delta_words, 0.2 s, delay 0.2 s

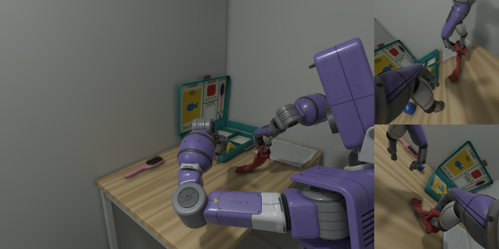R 318 449 938, 16 97 19, -61 -6 79, 4, tips 16 40 122, 21 59 125, 4 59 124, -13 56 122. L 128 459 897, 8 99 15, -46 17 -87, 39, tips 15 -20 124, 21 -74 125, 4 -74 125, -13 -75 122. Base. Camera 581, -1 33 94, 100 2 0

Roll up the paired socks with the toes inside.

R right 5 up 46 away 2 tipaway 3 ccw 5 tipright 4 close 4t500508497i500494498m500498499r500500500 L right 0 open 1t500500500i500501500m500500500r500500500 B500500500
